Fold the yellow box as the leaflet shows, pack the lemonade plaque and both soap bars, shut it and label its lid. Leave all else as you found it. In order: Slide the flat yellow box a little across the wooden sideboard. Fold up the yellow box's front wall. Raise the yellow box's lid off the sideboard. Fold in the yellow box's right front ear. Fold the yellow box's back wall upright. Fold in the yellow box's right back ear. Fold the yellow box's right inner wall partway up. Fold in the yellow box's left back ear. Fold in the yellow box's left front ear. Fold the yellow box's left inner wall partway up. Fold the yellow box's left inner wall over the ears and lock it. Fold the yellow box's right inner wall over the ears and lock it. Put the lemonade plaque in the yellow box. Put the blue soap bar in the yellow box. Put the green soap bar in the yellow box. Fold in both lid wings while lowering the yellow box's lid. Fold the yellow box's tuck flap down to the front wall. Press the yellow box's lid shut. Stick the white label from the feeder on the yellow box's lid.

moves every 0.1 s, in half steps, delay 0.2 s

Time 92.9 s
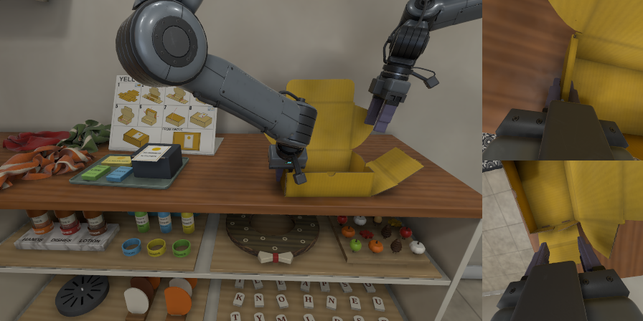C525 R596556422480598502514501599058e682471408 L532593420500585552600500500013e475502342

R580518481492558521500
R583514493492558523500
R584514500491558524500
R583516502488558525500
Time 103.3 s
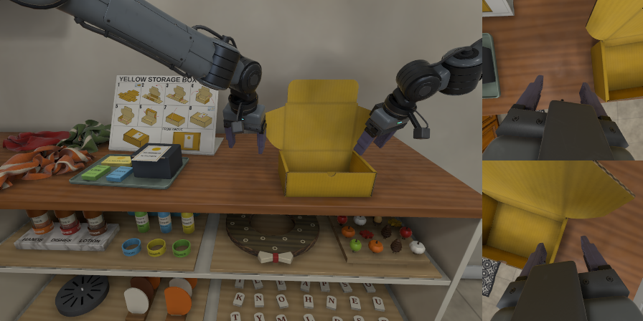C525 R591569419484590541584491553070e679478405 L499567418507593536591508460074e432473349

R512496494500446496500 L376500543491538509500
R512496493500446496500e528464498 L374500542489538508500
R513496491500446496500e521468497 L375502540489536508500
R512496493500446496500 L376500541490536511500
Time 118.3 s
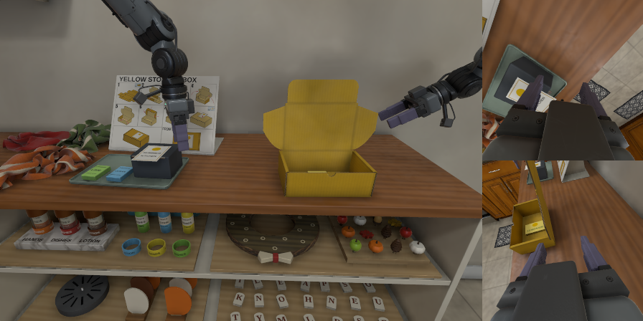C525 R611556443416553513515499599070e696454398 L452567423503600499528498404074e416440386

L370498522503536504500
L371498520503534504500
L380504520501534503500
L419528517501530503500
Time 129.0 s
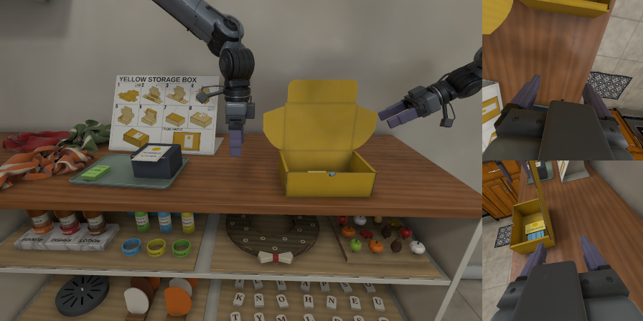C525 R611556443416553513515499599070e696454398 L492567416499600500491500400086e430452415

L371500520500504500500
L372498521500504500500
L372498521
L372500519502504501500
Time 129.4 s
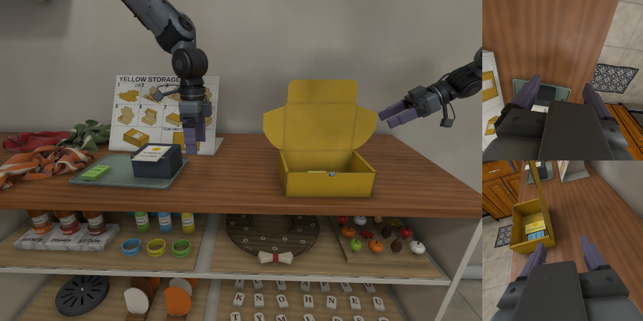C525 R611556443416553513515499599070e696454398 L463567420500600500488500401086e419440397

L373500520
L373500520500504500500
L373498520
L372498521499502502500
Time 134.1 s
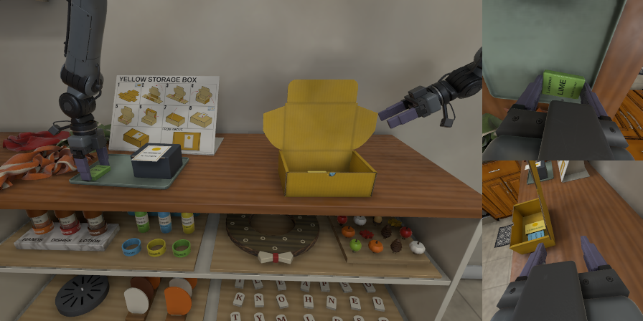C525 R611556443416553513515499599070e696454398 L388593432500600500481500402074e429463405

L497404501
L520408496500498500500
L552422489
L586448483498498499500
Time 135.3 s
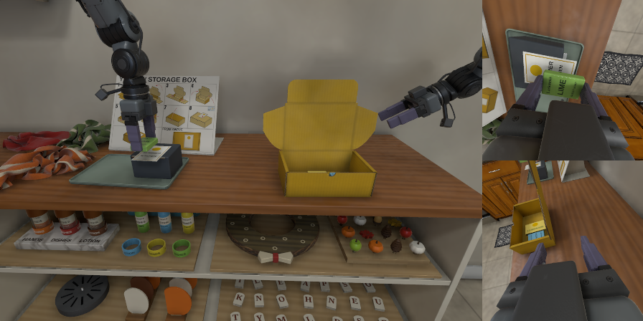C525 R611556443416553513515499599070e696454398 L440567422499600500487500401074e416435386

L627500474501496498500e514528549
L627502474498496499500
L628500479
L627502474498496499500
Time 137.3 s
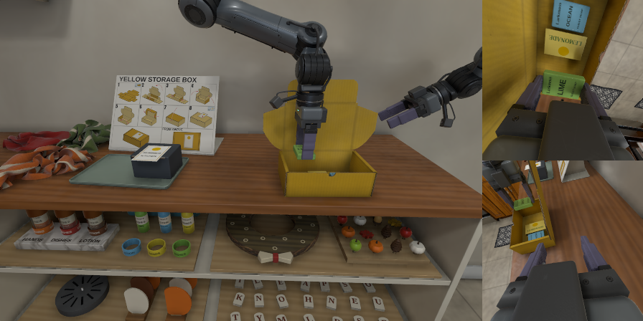C525 R611556443416553513515499599070e696454398 L544571415499600500498500400074e478477438

L497590505e509526480
L501590507e517526484
L506572507e520522485
L508548502
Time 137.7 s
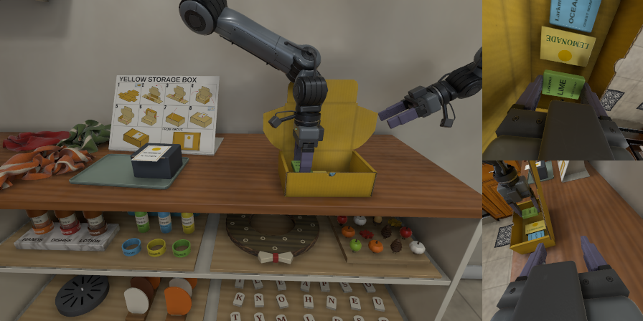C525 R611556443416553513515499599070e696454398 L544589417499600500498500400074e480483434

L508522502
hold
hold
hold
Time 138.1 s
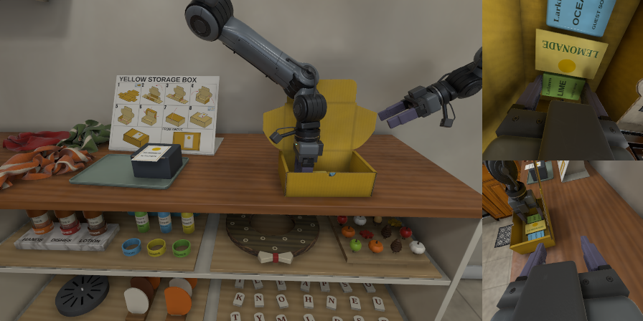C525 R611556443416553513515499599070e696454398 L545595417499600500498500400074e483485432

L502502501503498499511
hold
L502502501500500500500
hold
hold
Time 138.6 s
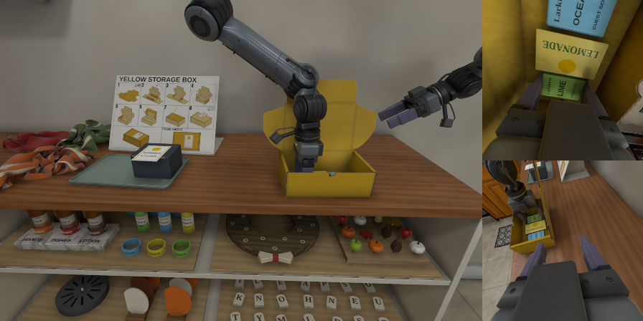C525 R611556443416553513515499599070e696454398 L546595417499600500498500400081e483485432

hold
L498480499
L499446497
L497418496501500498500
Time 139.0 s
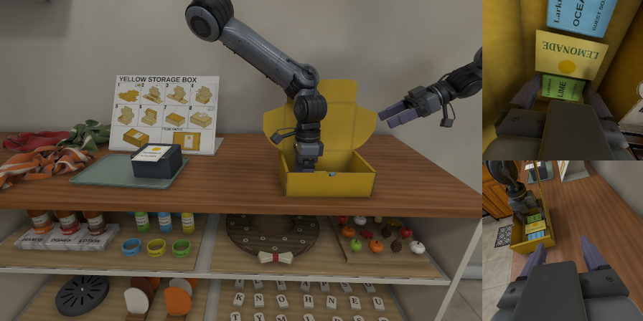C525 R611556443416553513515499599070e696454398 L546593417499600500498500400085e482485432

L491404496502500496500e468466520
L470416497503500488500e434450517
L443446499508498473500e370438485
L419466499511498463500e326430442
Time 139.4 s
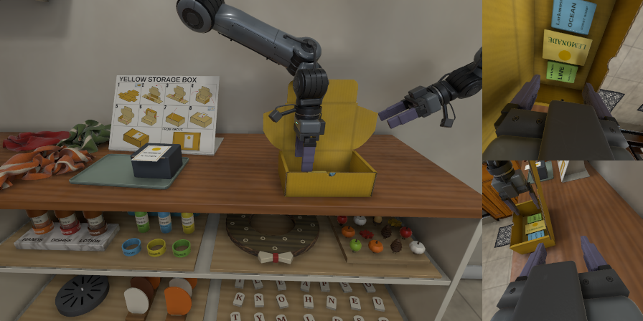C525 R611556443416553513515499599070e696454398 L543575416504600502498502400085e473477436

L414472499512498461500
L422474505510498460500
L427476514506500459500
L432476523501502456500
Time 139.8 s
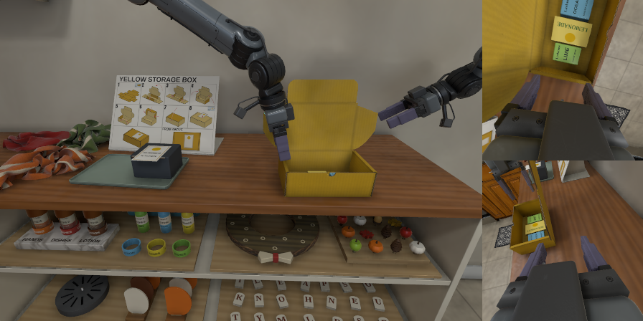C525 R611556443416553513515499599070e696454398 L526568416531595509501509400085e438462420

L439476526496504458500
L448476526494506462500
L453478529493506463500
L460478534491504463500
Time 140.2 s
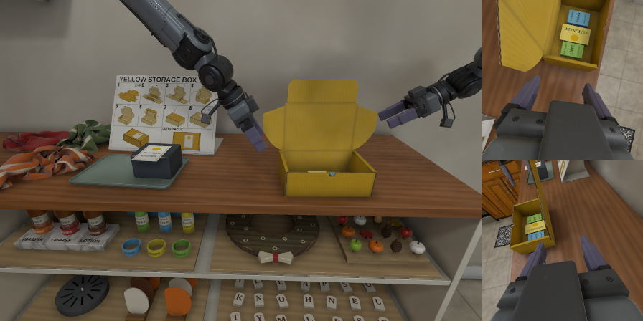C525 R611556443416553513515499599070e696454398 L513563422558581506501506400085e424450404

L475478552493496463500
L494480573497490465500
L511484578500486471500
L518488573502484477500
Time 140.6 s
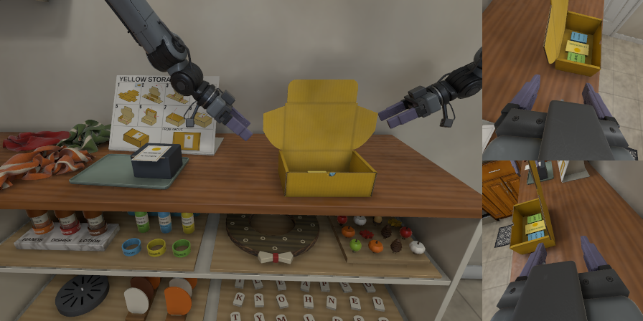C525 R611556443416553513515499599070e696454398 L507558433578563504504501400085e423449403

L515492547501490485500
hold
hold
hold
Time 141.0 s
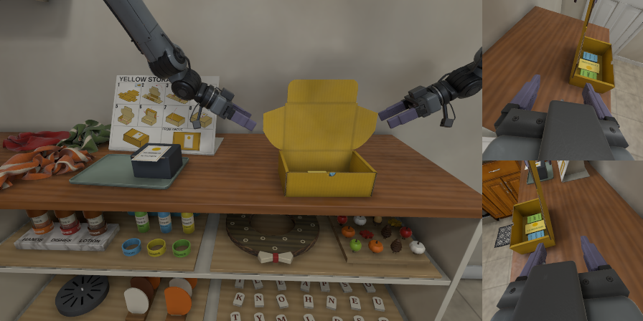C525 R611556443416553513515499599070e696454398 L510557444584553510512500401085e425452405

hold
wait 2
R489500519 L516500523500500500484
R477500534 L529500541
R475498530 L531500532
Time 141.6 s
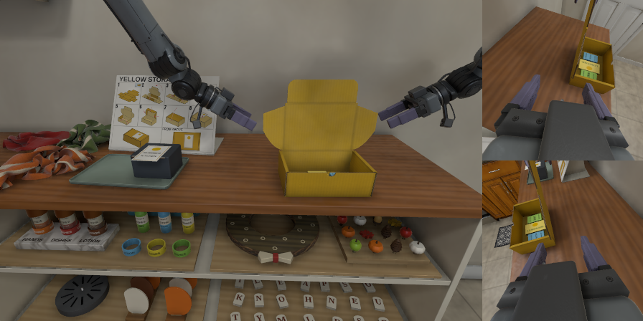C525 R611556443416553513515499599070e696455399 L510557444584553510512500401085e426453406

R479500508 L523500508
R487500490 L513500491
R494498484500496500500 L508498484500502500500
R492498479500494500500 L508498477500506500500
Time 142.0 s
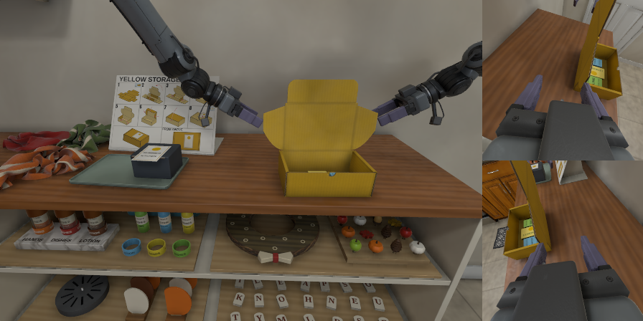C525 R606556447416553513515499599070e694456402 L516557449584553510512500401069e428455409

R488498474500492500500 L512498475500508500500e501494507
R481496466500490500500 L520496467500512500500
R473496463500486500500 L529494463501514498500
R460494463499484502500 L538494463499514497500
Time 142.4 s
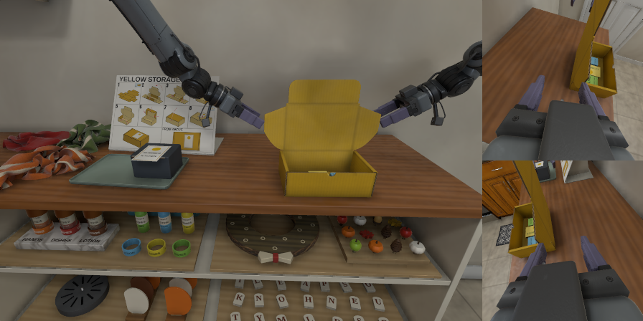C525 R605556442416554509510499600070e695455401 L517557444584554506506501400069e428453410

R452494466501484503500 L546496464498516499500
R451496472500486500500 L549496472500516500500
R451498477500486500500e479508530 L549498477500514500500
R451498488500486500500 L549498486500512500500
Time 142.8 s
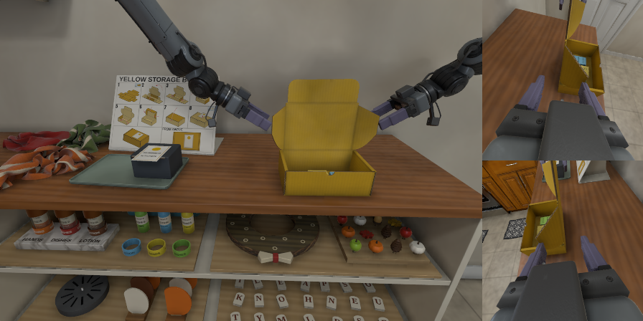C525 R597555435416553498497499600070e692457405 L524556436584554495494500400069e430455413

R454498494499488502500 L546498491500512500500
R472498498 L529500496500508500500
R490500498500498500500
hold
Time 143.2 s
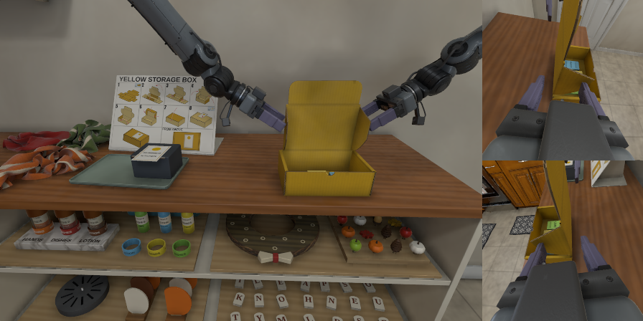C525 R587555432416553490488499599070e688459411 L534555433583554487485500401070e434457418

hold
hold
R504504497504510500460 L497502496503494499476
R509508495511518501500 L494506495507490499500
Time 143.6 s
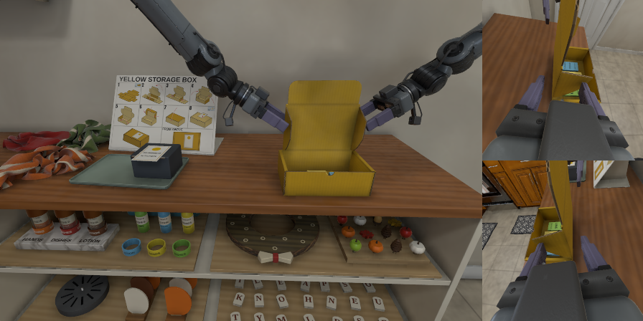C525 R587555432416553490487499599070e688459411 L534555433583554487484500401070e434457418

R511510492513522502500 L492508489510488498500
R509506495511520501500 L494506493510488498500
R505504498506512501500 L510504494507488499500
L531504495506490501500
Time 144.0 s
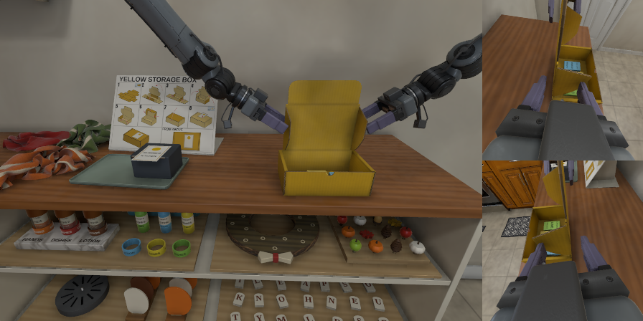C525 R589556431415553504500492600063e691460403 L533557432584553496491506401048e432458413

L546502497
L547500498e522518519
L529500499e516510517
L514500498
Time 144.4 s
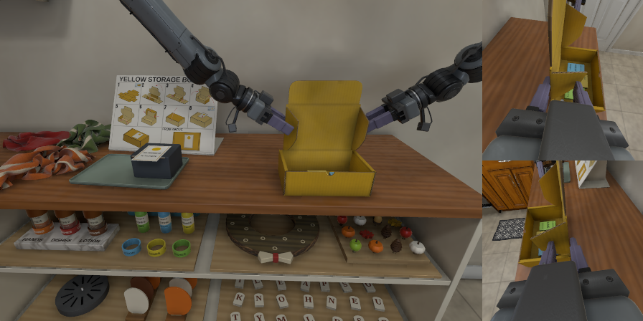C525 R589557431416553508503490599030e692460403 L539557431584554502497510401046e434462414

hold
L503500499501500498500
R498500499
hold
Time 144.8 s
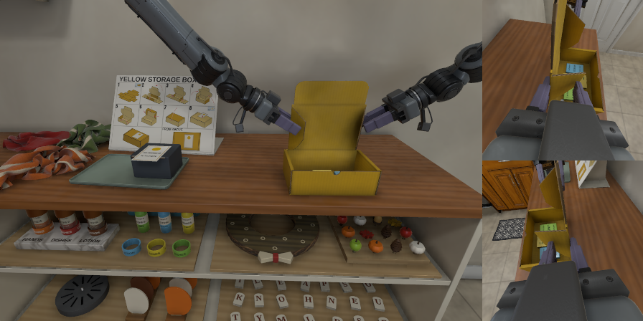C525 R589557431416553508503490599030e692460403 L542557431584554502497510401046e435462415

L504500502500500500460
L508500511500500500460
L514498518500500500460
L517498519502502501500
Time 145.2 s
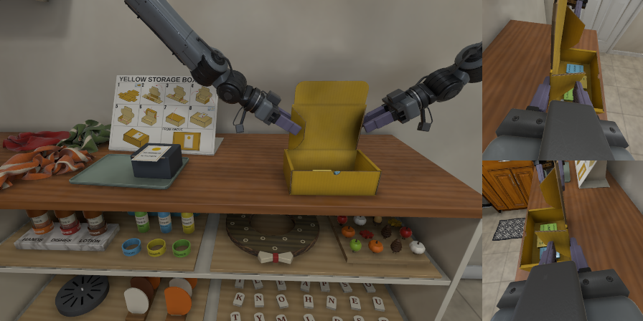C525 R589557431416553508503490599030e692460403 L542557431585553503497510401046e435462415

L515498514503502499462
L511500510503500499500
R494500499
R478500500
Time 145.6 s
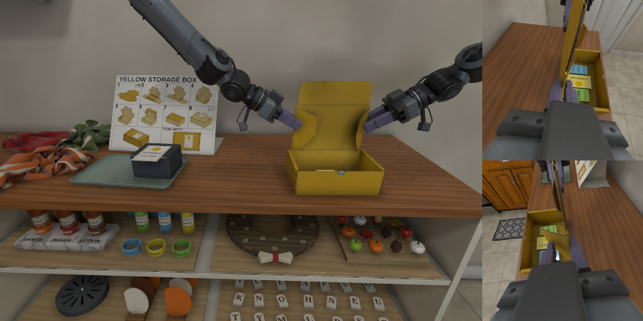C525 R589557431416553508503490599030e692460403 L545557435585553503497511401005e437463417

R458500500
R441500498
R432498494
R438498490
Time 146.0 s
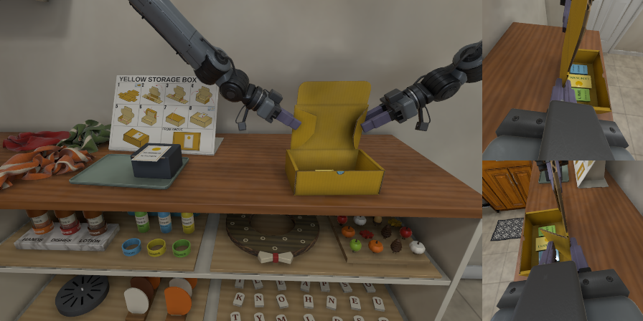C525 R587557432416554510505489599030e691462403 L543557435585553503497512401004e436462416

hold
hold
R452498495499492502490e477512529
R452498499499492502490e476510533
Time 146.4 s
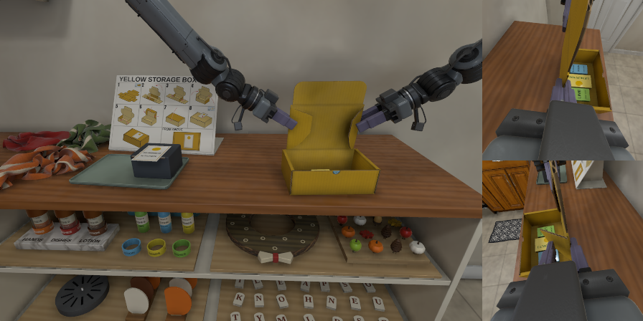C525 R585557433416554511506489599031e690463403 L541557435585553504497512401004e435461416

R453498502499492502490
R453498497504492502500 L536502495501502498500
R453500482515494501490 L536502486513502500500
R452502471528494502490 L534506474528502498500
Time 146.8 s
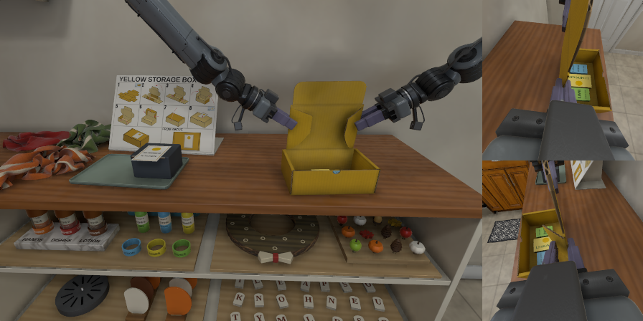C525 R585557434416554512506487599022e690462405 L541557435584553504497512401004e435461416

R451504463533494500493 L535508472532500498500
R452506466535494501493 L535508472532500498500
R451508468533494500500 L534510474533500496500
R452510471533496500500 L537512473533500496500
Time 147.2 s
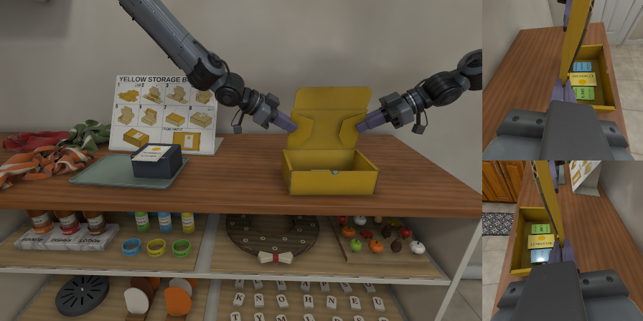C525 R585558429417550523504464593006e691465400 L541558430584551516496536407005e433464411

R454512471535496501500 L536512475533500496500e527546495
R453512473532496502490 L536514475531500495500
R454512476532498502500 L537514478531500495500
R455514479531498504500 L537516478531500495500
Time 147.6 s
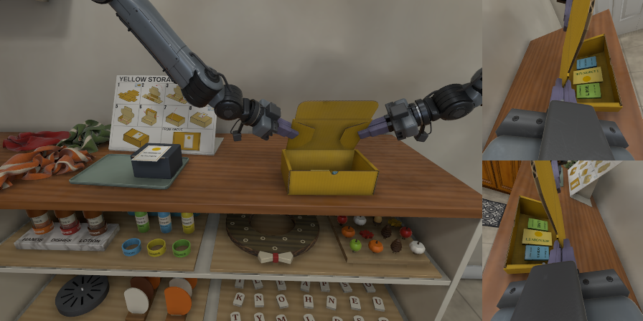C525 R584561424417544535502440580005e689471395 L540561425585544529496560420005e435470407

R454516480531498504500e458556495 L539516479529500494500
R455514483529500505500e455554496 L540516481527500495500
R456508490517500506500 L539508488515500496500
hold
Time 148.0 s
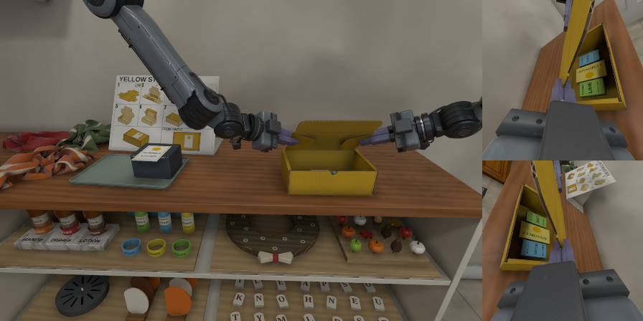C525 R584565419418535545500422562005e685478392 L540565421585535539496578438005e439478402

L540498499
hold
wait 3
R478498500498500504500 L521500499497500496500
R496500498 L506504501
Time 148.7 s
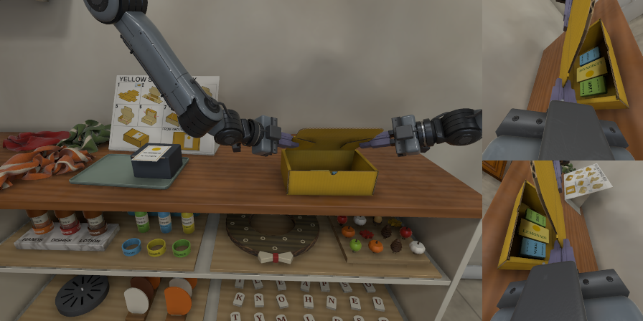C525 R584565419418534545500420560005e684479391 L540566421585534540496580440005e439479401

R500500500 L502506501499500497500
R500502500501500503500
R500500500
hold
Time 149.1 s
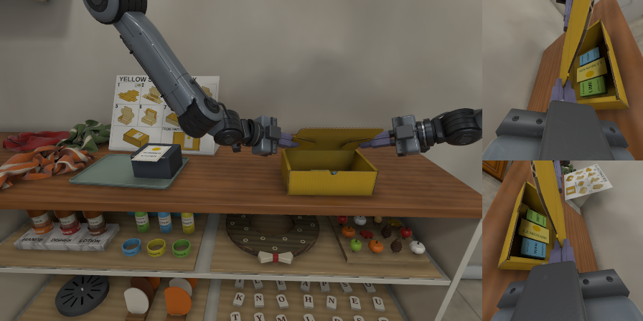C525 R584565419417534545500420560005e684479391 L540566421586533540496580441005e439480401

L502504501
hold
hold
R500500500498502504510
R500500500498502504509
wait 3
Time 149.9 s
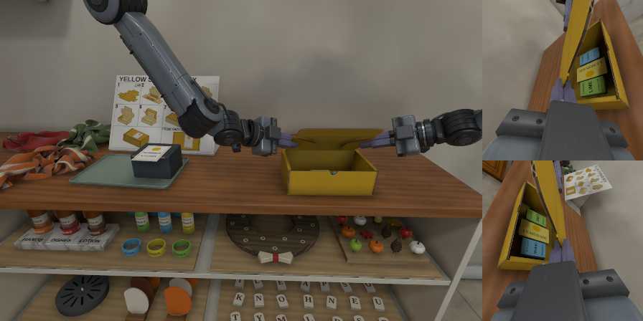C525 R584565419417534545500420560005e684479391 L540566421586533540496580441005e439480401

hold
hold
R500500500500500500500
R517494493
R543482479
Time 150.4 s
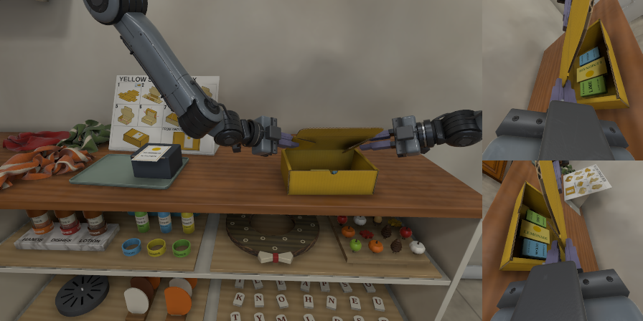C525 R584566419417533545501420560014e684480391 L540566421585533540497581441005e440480401

R557474469495502497500
R545470470483506494500
R521472479473508492500
R504474486469508490500e530456483
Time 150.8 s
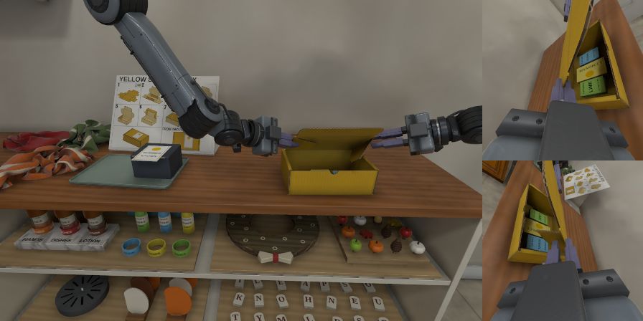C525 R593561414418536545500422563014e692471386 L540566421585533540497581441005e440480401

R495476491468510489500
R492476489466510488500
R491476491468510487500
R494476490468510487500
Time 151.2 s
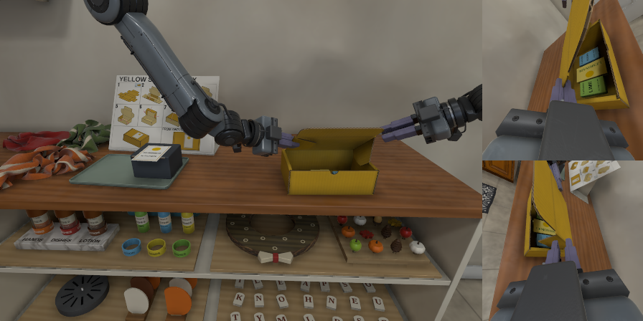C525 R593556411425552540501440580014e697463384 L540566421585533540497581441004e440480401

R494476490466508488500
R494476490466508488500
R494476488468510489500
R491474487468510489500
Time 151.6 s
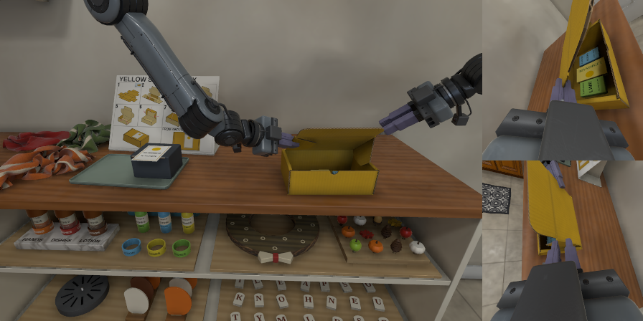C525 R592550409433568530502461592014e700457385 L540566421585533540497581441004e440480401

R480474486468510487500
R462474482472510484500
R440474478482508482500e455538581
R418478477493504481500
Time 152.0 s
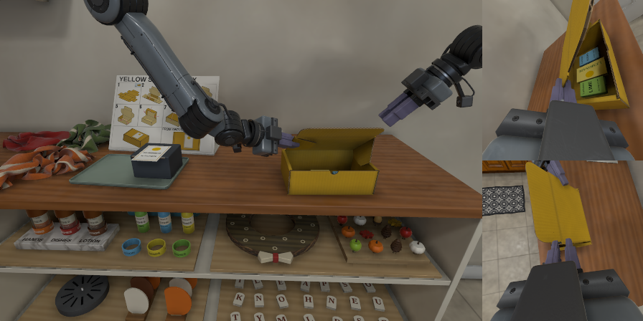C525 R588545406442580517507484598014e698457392 L540566421585533540497581441005e440480401

R410484475500502482500
R410490475501502485500
R413498478501502489500
R407510482502502492500e353572563
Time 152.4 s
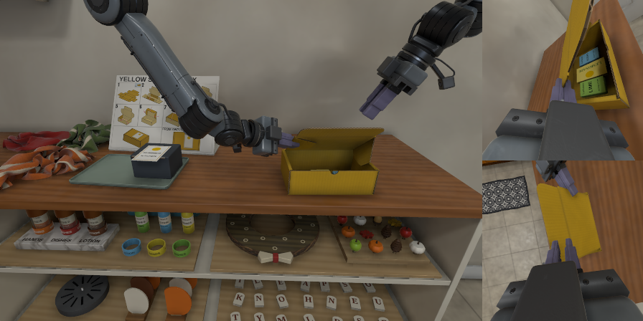C525 R571540400453587515508488599014e677472414 L540566421586533540497581441005e440480401

R407520480e358568532
R414522481499500497500e385558505
R435528478e418540494
R466544468e458510504
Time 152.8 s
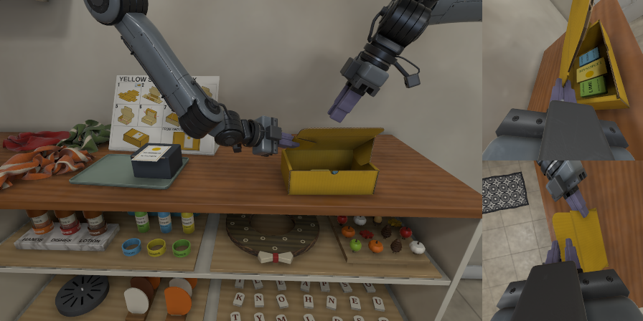C525 R550543397458589516509486599014e648486422 L540566421586533540497581441004e440480401

R493560463e479484521
R502568477503500499500e475472534
R503568493503500499500e466474535
R505562509503502499500
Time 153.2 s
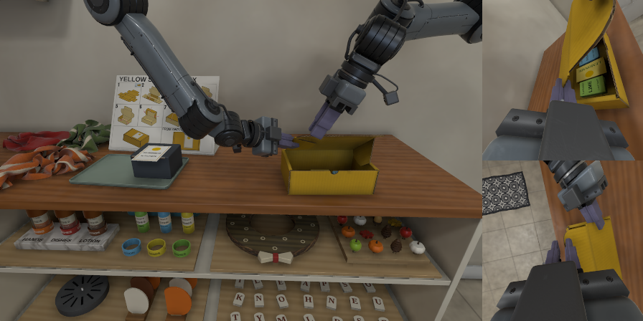C525 R544553391459590516509486599014e640485426 L540566421585533540496581442005e440480401

R505552522503502499500
R505542531 L497500501495500497500
R503532535502500501500 L498500499
R503524537504502500500 L499502497499500497500
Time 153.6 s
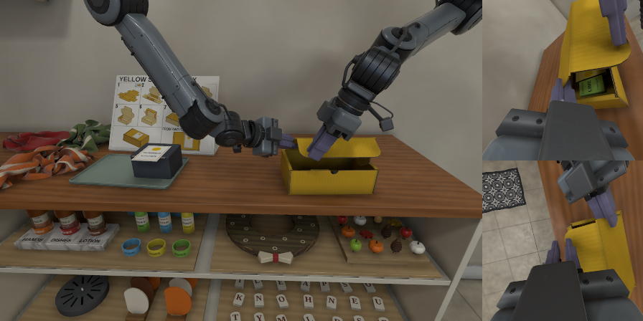C525 R544565393459589519509483598013e635482430 L540566421585534541496581441005e440480401

R503518535507504499500 L500504496501502498500
R502516534509506500500 L499506493503502499500
R501514529511506501500 L498510490507502499500
R503514517 L498514490512502499500
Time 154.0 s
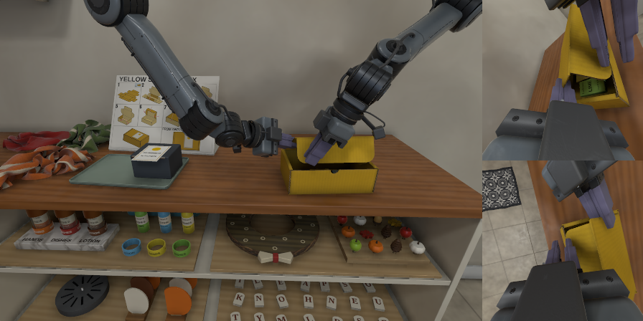C525 R544570400459588523511480597013e634481432 L540566421585533541497582443004e440481401

R503516504e499508493 L497516488513502500500
R503518495498500499500e511516485 L499518488515502501500
R503516488494498499500e517516484 L499518488515502501500
R503512488496498500500e517514484 L498514490511502501500
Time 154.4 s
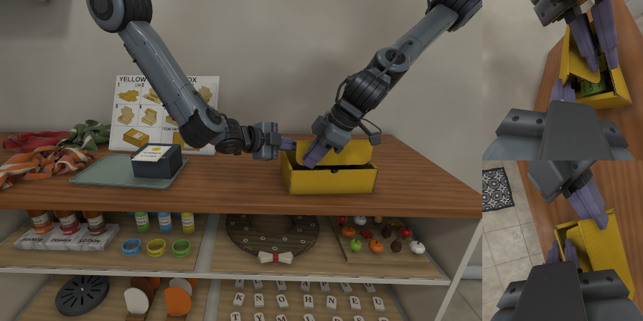C525 R544573402460588526513477596013e633482430 L540568420585527544498588452004e443485398

R502510492496498500500e517512484 L497512492506502501500
R502512492491496500500e524514483
R503514495487494500500e526512482
Re519506489
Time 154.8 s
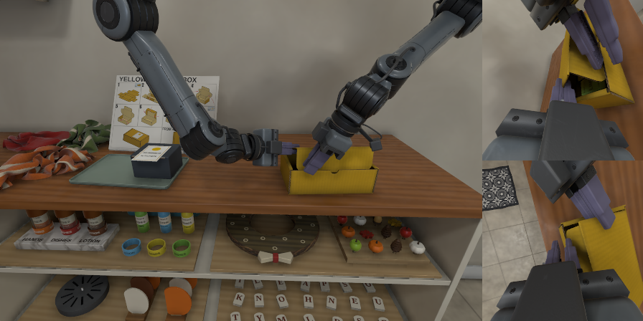C525 R544576399459589521511482598013e637486426 L540570419586523547497592460004e446488396

hold
hold
hold
hold
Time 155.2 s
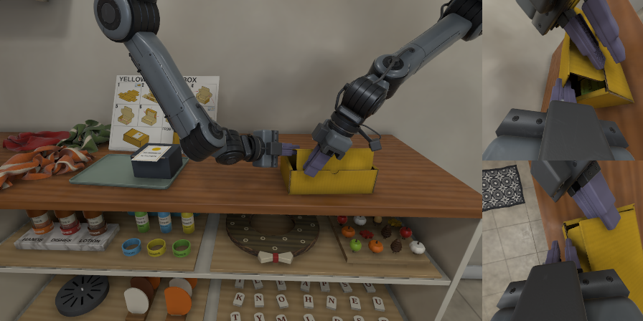C525 R544577398458589516509486599014e639486425 L540570419586523547497592460004e446488396

hold
hold
L497502496496500498513
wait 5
L495498497
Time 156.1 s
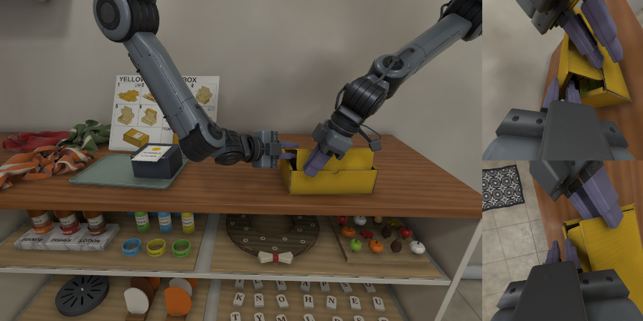C525 R544577398459590516509486599014e639486425 L540571419586523546497591459018e446488396

L474492485
L455488474e475480492
L448486471
L456488477
